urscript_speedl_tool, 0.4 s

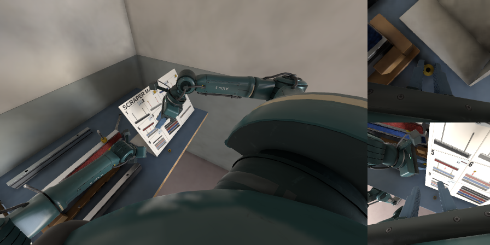R -101 388 386, -53 85 -2, -4 -1 100, 34. L -224 590 364, -2 86 50, 100 0 4, 19. Base. Camera 605, 0 71 70, 100 0 0

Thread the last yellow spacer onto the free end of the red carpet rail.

speedl(in_tool([0.000, 0.000, 0.000, 0.00, 0.00, 0.00]), a=5) # right
rq_move(177) # right
speedl(in_tool([0.017, -0.001, -0.031, 0.01, 0.00, 0.00]), a=5) # left
rq_move(223) # left
set_base([0.000, 0.000, 0.000])
